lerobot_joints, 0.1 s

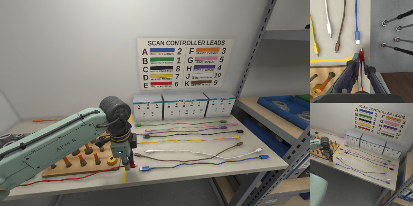R joints -80 101 68 132 -114 -97 37, 545 62 57, 0 -3 -100, -100 5 0, 11. Torso joints 597. Base. Camera 246 -9 490, 86 -10 -49, -11 -99 0
{"j1.pos": -80.4, "j2.pos": 100.6, "j3.pos": 67.6, "j4.pos": 131.7, "j5.pos": -114.2, "j6.pos": -97.5, "j7.pos": 37.5, "grip.pos": 9, "t1.pos": 597.0, "forward.pos": 0.0, "left.pos": 0.0, "turn_left.pos": 0.0}

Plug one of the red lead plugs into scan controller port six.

{"j1.pos": -80.3, "j2.pos": 100.7, "j3.pos": 67.7, "j4.pos": 131.7, "j5.pos": -114.2, "j6.pos": -97.5, "j7.pos": 37.4, "grip.pos": 0, "t1.pos": 597.0, "forward.pos": 6.5, "left.pos": -26.2, "turn_left.pos": 0.0}
